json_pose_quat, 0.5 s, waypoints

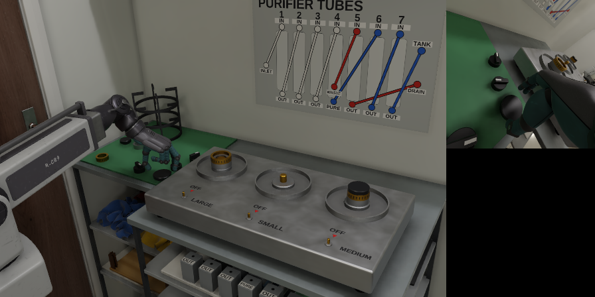R 618 -9 50, 0 0 -100, 50 -87 0, 69, tips 15 5 122, 24 89 123, 6 89 123, -9 32 79, -18 32 70. Base. Camera -281 -905 706, 73 53 -44, 56 -82 -7
{"arm": {"position": [0.618, -0.009, 0.050], "rotation": [0.001, -0.966, -0.259, 0.000], "gripper": 0.069, "thumb": [0.015, 0.005, 0.122], "index": [0.024, 0.089, 0.123], "middle": [0.006, 0.089, 0.123], "ring": [-0.009, 0.032, 0.079], "little": [-0.018, 0.032, 0.070]}, "base": [0.000, 0.000, 0.000]}

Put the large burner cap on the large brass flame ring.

{"arm": {"position": [0.618, -0.008, 0.026], "gripper": 0.057, "index": [0.024, 0.078, 0.123], "middle": [0.006, 0.082, 0.123], "ring": [-0.009, 0.032, 0.078], "little": [-0.018, 0.033, 0.070]}}
